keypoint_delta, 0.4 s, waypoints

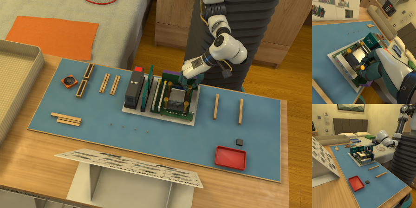R 181 1014 764, 0 100 0, -99 0 -17, 12, tips 14 32 124, 24 60 125, 6 58 126, -10 43 56, -22 42 51. Base. Camera 1113, 4 83 55, 100 -5 0

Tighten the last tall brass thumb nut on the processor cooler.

R499500501489501526516501471t500498500i500503500m500503500r500500501l500500500 B500500500
